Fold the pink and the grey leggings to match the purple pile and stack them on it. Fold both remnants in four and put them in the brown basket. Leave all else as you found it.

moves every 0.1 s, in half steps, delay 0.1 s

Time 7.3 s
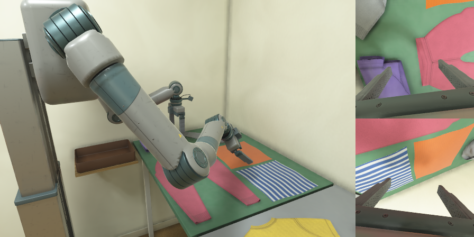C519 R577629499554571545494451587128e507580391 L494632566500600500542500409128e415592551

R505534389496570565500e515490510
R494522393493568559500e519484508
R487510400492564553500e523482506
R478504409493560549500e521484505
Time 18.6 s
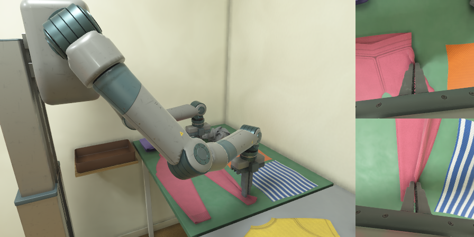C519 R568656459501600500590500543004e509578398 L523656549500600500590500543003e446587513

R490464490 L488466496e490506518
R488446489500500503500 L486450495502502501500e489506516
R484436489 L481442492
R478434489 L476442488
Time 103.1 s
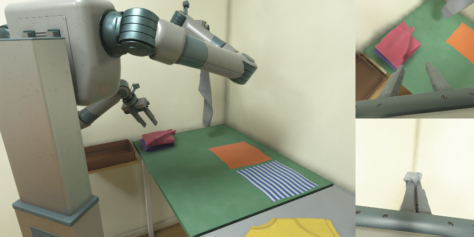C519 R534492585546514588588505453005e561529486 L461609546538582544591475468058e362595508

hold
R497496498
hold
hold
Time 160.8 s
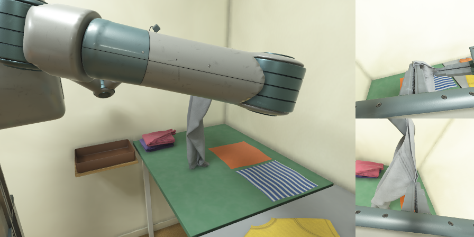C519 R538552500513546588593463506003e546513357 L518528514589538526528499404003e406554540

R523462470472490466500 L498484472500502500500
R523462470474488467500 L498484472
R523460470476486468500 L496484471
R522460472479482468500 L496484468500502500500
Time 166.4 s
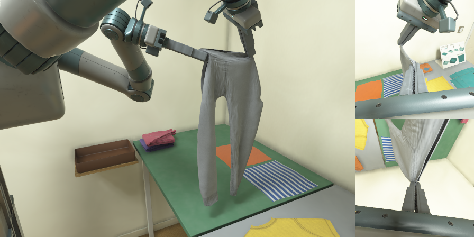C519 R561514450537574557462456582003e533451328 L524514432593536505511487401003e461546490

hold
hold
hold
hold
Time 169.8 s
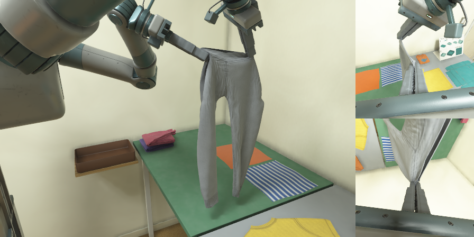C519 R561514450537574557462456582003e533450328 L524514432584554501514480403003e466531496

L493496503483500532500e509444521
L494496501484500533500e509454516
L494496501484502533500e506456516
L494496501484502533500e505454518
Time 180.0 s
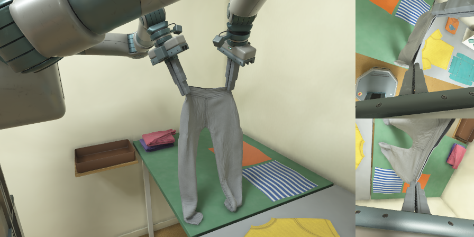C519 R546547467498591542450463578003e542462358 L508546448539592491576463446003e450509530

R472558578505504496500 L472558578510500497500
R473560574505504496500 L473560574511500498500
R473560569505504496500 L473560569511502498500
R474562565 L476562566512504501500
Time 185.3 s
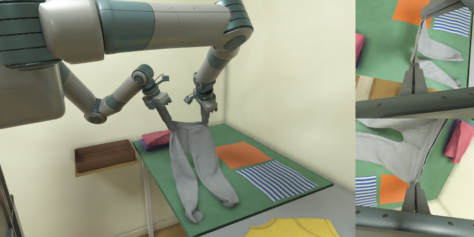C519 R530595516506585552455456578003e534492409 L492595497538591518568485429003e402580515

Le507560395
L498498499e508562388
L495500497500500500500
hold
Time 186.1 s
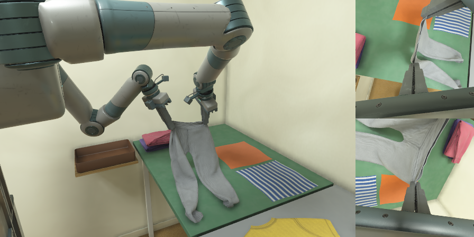C519 R530595516506585552455456578003e534492408 L492595498538591518568485429003e403588501

hold
R491500509502500501500 L494500508503502502500
R487502522502502501500 L488504521505504503500
R477508543503504502500 L480508542509506509500
R471510558503506502500 L473512559510508510500
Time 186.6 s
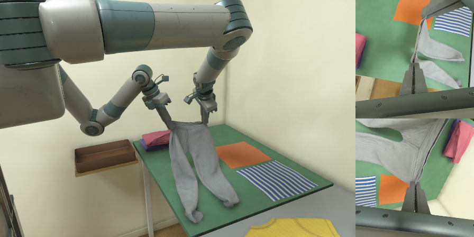C519 R529596517505585552456455578003e533494411 L491595499538591519568487428003e401587503

R468512570505506503500 L468514570511508512500
R466514574506506502500 L466514574512508514500
R466514574506508502500 L464514575514508512500
R467514572506508502500e452534562 L466514574514508512500
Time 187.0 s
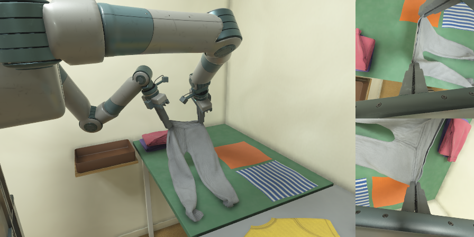C519 R525598528505584553459453578003e527499419 L487598510533592522565495424003e396585510

R467512567505508503500e451534559 L466514569514508512500
R471510563 L471512563512508511500
R476508552504504501500 L476508552510508510500
R481506538504504501500 L480506539509506509500
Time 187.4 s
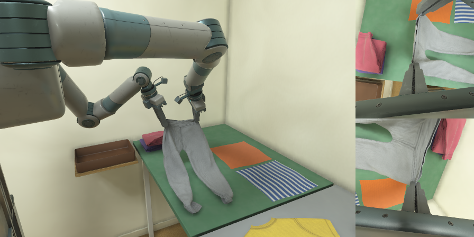C519 R520600539506584555463451579003e520504428 L482600521528592527562504421003e391582517

R489502522 L487504522
R493498510 L493500510
hold
hold
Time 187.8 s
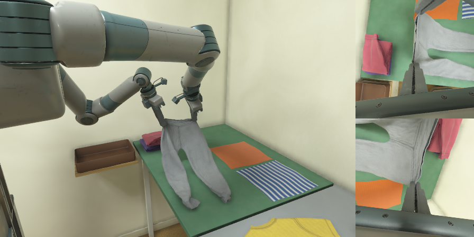C519 R518601544507583556464450579003e518506430 L480601526526592529560508420003e390581519

R498498496
hold
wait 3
R498506496e499516502 L500506497e502506504
R498520496e499530502 L500522497e502520504
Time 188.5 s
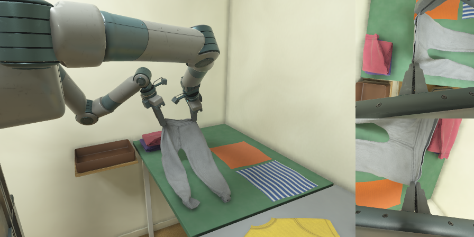C519 R518601544507583556464450579003e518506430 L480601526526592529560508420003e390581519

R498540496e496548502 L500540497e500538503
R500556497e496564502 L500558497e498552499
R500564497e496572502 L500564497e497558498
R500560497e496570502 L500562497e498558499
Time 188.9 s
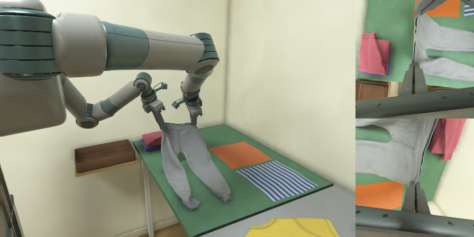C519 R518610544507583556464450579003e517514430 L480610526526592529560508420003e389588519

R498554496e497564500 L498556496e502556501
R498552496e499562502 L498552496e503556502
R498554496e499564502 L498554496e504558501
R500556497e497566500 L500556497e504558501
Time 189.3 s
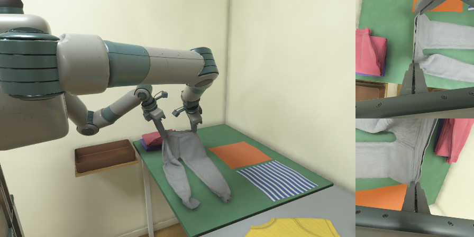C519 R518619544507583556464450579003e517523430 L480619525526592529560508420003e389597519

R500550497e499562502 L500552497e504556501
R500538497e500552500 L500540497e509550504
hold
hold
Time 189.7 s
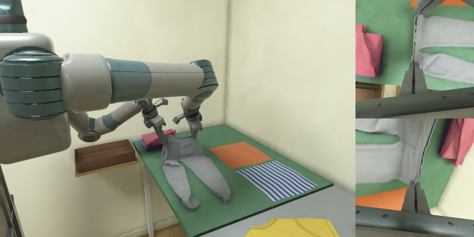C519 R518626544507583556464450579003e518530430 L480626525526592529560508420003e389605519

hold
hold
hold
R498500496
hold
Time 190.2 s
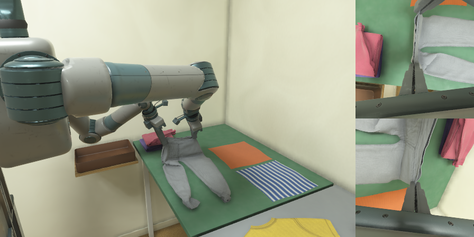C519 R518626544507583556464450579003e518531430 L480626525526592529560508420003e390606519

hold
hold
R497498493 L499498494 B502500501
R496498488500502500500 L497498490 B504500502
R497498483 L495498487500502500500 B506500504
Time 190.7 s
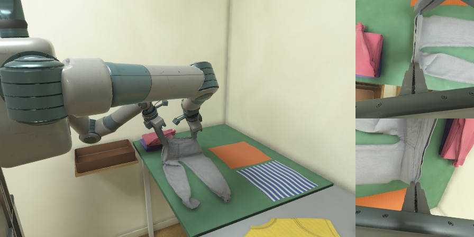C519 R518626544507583556464450579003e518530431 L480626526526592529560508421003e390606519

R496498478 L494500484 B507499505
R492498473502502501500 L492498477500504500500 B509499506
R491496467502504501500 L490498473 B511499507
R492496463 L489498468502504501500 B513500508
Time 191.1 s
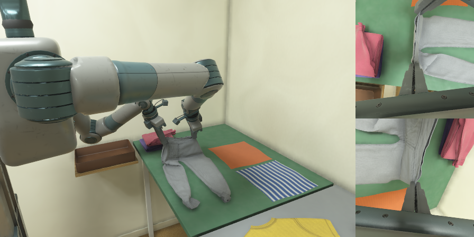C519 R518626544507583556464450578003e523528433 L480626526526592529560508421003e390606520

R489498460500504500500 L489498468502504501500 B515500508
R488500458500504500500 L488498465500506500500 B516500509
R488500455500506500500 L486498464500506500500 B516499510
R487498452500506500500 L484498460500506500500 B516499510
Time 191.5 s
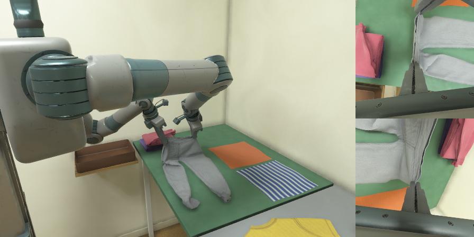C519 R518626546506583556463450578003e531527436 L480626527526592529560508421003e391608522

R487496452500506500500 L483498459 B516499510
R487496452 L484498460502506501500 B516499510
R488498455500504500500 L486498461e496502499 B516499510
R489498456500504500500 L486498464500506500500e496494509 B516499509
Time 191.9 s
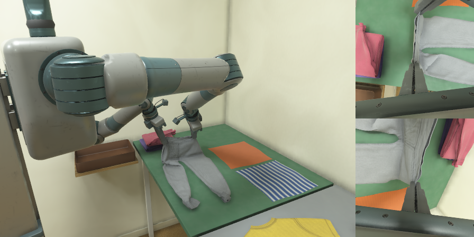C519 R518626545507583556463450578003e539526440 L480626527526592530561508421003e393609524

R489498456500506500500 L486498464e495490518 B515499509
R490498459 L487498466499504502500e495490518 B513500508
R490498461502504501500 L489496468499504502500e497488518 B512500508
R490498466502504501500 L488498472e499488516 B510500506
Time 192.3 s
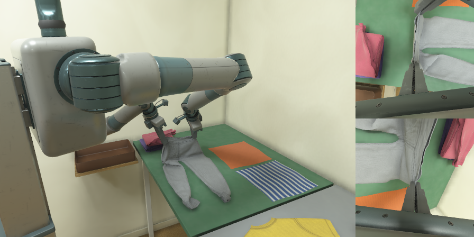C519 R518626545507583556463450578003e546526442 L480626527526592529561508421003e393608529

R492498473 L490498476500504500500e497490515 B509499505
R494498477 L492498480e499492512 B507499504
R495498482500502500500 L494498484e499494509 B505499503
hold
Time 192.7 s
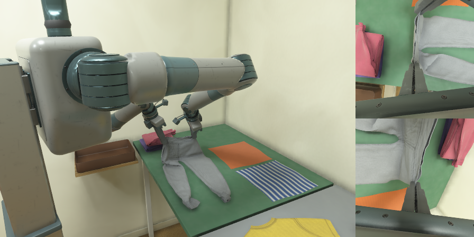C519 R518626545506583556464450578003e550527444 L480626527526592529561508421003e394606532

L497498493
R496496495
hold
hold
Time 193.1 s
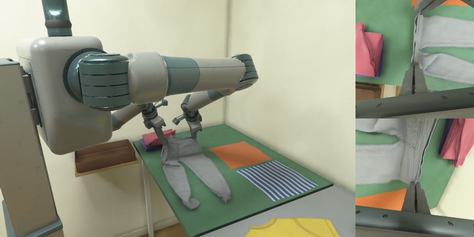C519 R518626544507583556464450579003e550527443 L479626526526592529561508421003e393606533

hold
hold
R500498497
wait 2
R495504507497500500500 L495504507502504504500
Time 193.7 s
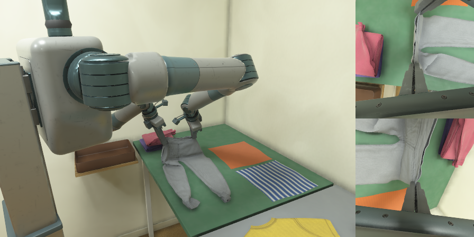C519 R518626544507583556464450579003e550527443 L480626526526592529561508421003e394606533

R493512517 L490512518504506505500
R484524533493500500500 L483524535506512509500
R482536543490500500500 L478534546506514512500
R477542550489500502500 L474542550507518515500
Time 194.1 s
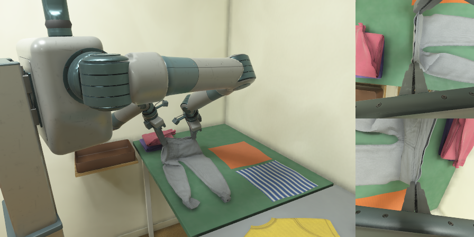C519 R517629547506584554464452580003e546528449 L478629529524592530557511419003e390604535

R477546550489500502500 L473546552507518515500
R477548550489500502500 L476548549507518515500
R477550547487500501500 L477550547506516512500
R478554546486500500500 L479554544503512510500
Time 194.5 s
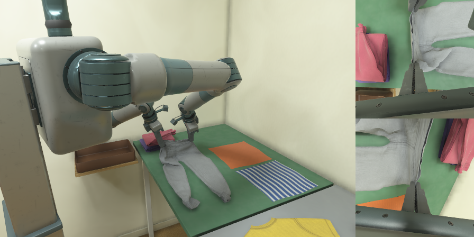C519 R513636556505588548464457583003e536533458 L474636538520593531548518414003e384601539

R480554542486500500500e428576540 L479558541503508507500
R479554537486500500500 L481556538501506506500
R483552532488500499500 L483552532500506503500
R486544524490500500500 L486544527500506503500
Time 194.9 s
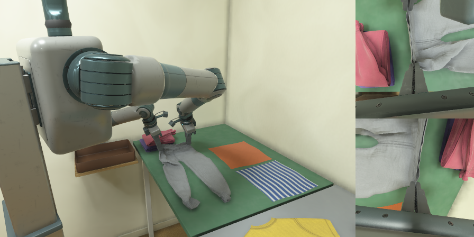C519 R510645563505591540464464586003e525544464 L471645544517594531544521412003e378599540

R489534516493500500500 L489534519
R494520508 L493520510
hold
hold
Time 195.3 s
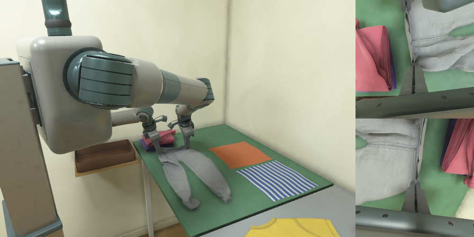C519 R508651566505593537464468587003e519549466 L470651548517594530542521411003e375599540

hold
hold
R498502499 L500504500
R497506500500502500510 L499508502500500500510
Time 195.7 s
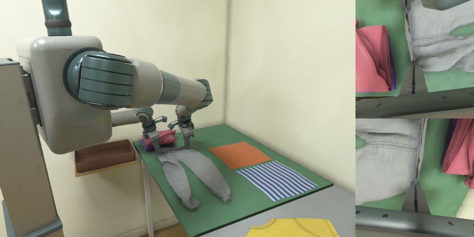C519 R508651566505593537464468587003e518549466 L470651548517594530542521412003e375599540

R495506504 L497508508
R493504510500500500514 L494506513500500500511
R491500516 L490502518
R489498519 L489500519
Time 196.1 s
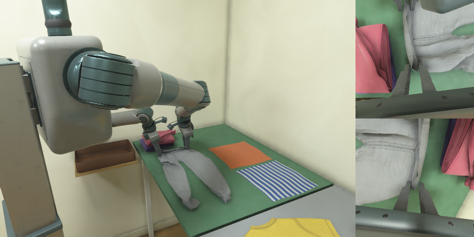C519 R508653568505593536464468588022e515551468 L469653550517594530542521412023e374598540

R487498522 L488498521
R486496524 L491496520
R488496521 L490496518
R490496515 L494496513
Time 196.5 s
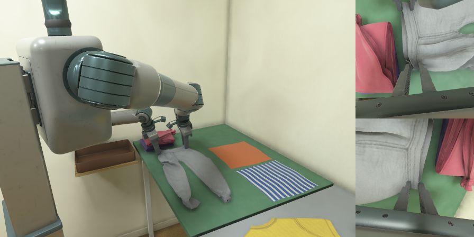C519 R506652572505593536464468588022e509554470 L467653553517594530542521411023e372597542

R495494507 L495494507
R497490500 L499492502
R500486497 L500488497
R501482496 L501482496
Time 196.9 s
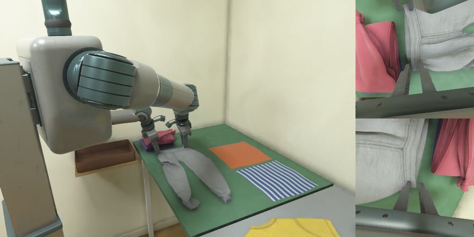C519 R505652573505593536464468588022e507554471 L467652554517594530542521411023e371596542

R501476496 L501478496
R500472493 L501472496
R500466493 L502468494
R501464491 L502464494
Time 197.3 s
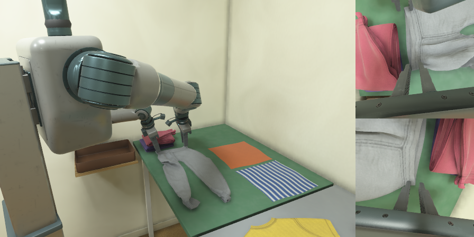C519 R505648573505593536464468587022e510551470 L467648554517594530542521411023e372595543

R502462490e522470501 L503464492
R504464488 L502466490
R502468490 L502470490
R502474490 L501474491
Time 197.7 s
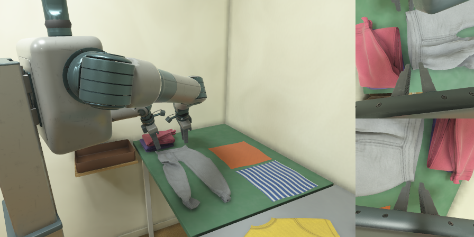C519 R506643572505593537464468587022e514546470 L467643553517594530542521411023e373595544

L502482494
hold
hold
hold
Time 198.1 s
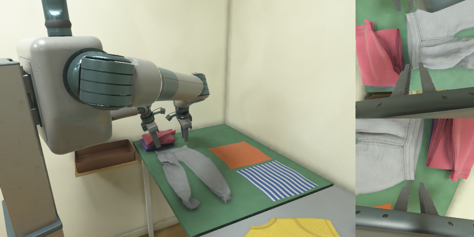C519 R506641572505593536464468588022e516544470 L467641552517594530542521411023e374595545

R504488481499506502500 L502494494498494499500
R509480462498512503500 L504490488497488498500
R519468438497520508500 L509484480493478495500
R524460417496524509503e581444457 L511480474490472493503
R527456402496528512500e590436448 L512478469489466492500
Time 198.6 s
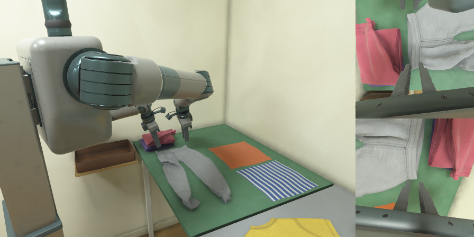C519 R508639566506594535470468590022e524539466 L468640551517594529548518414024e376597543

R526456396496530512500 L511478466487464491500
R524460392494532513500 L511478466487462491500
R521462393494532513500 L511480466487462491500e533520481
R520464392494532513500 L511482466486462492500e530510492
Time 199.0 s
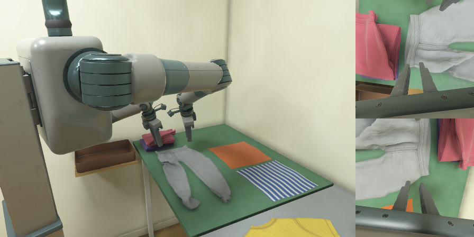C519 R512632551505594533487468594025e538529457 L470637546516595526565509424026e380600539

R517468392494532513503 L513482468486462492503e527500504
R517472392495532514500 L513484468487462491500e523494509
R514478393495532514500 L513486468487462491500e519490511
R514482393494532513500 L512490465487464491500e516490511
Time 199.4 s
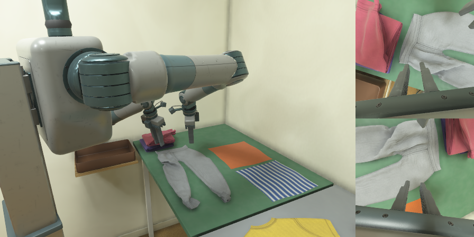C519 R515628535504595529506470595028e548523446 L472635542516596522579501439029e384600540

R511488393494532513500 L512492465487464491500e516490511
R510492395492534511500 L512494465487462494500e522490513
R509496394491536509503 L511496466487460498503e529492511
R506498394490538508500 L512496465487460501500e538490512
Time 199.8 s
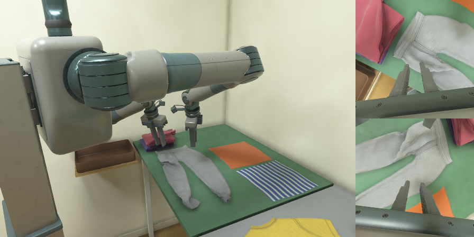C519 R517626519503597526525474593028e556520436 L474634536516597518590493456029e387599542

R503500392490540508500 L512498465489460502500e542490510
R500502392490540508500 L514498463489462502500e542490510
R498504391488540506500 L512498465489462505500e543488508
R495506392488540506500 L512500465489460505500e543488508
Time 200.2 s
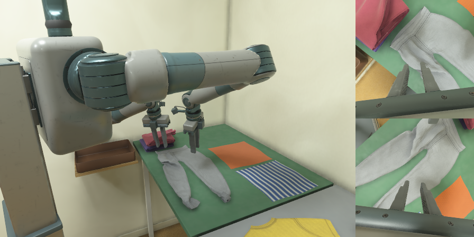C519 R518626502504598520545480587031e561520428 L476634531512598515597492477032e393597543

R491508391488540506500 L512500465489460505500e541488507
R489510390488540506500 L512502465488460504500e539488508
R485512389488540506500 L512500465488460504500e536488508
R482514390488540506500 L512502465489460505500e535486510
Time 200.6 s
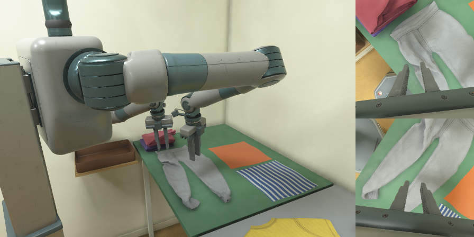C519 R517628486504599513563487576031e565521420 L479634526506599511600494499032e399595544

R480518389488540506500 L512502465490460503500e534486507
R479520390488540506500 L511504464490460503500e531486507
R476522391488538506503 L512504465489460502503e529486508
R476524395488536506500 L511506466489462505500e528484510
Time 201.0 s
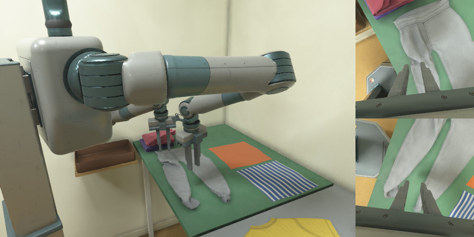C519 R514630469503600507579493561031e568525412 L481635521503600507598496521034e404593545

R476524402491534506500 L512504469490466503500e525482510
R479522419492528504500 L508504474490472503500e520484509
R483518437493522503500 L505504479494478501500e513488509
R488512462496514502500
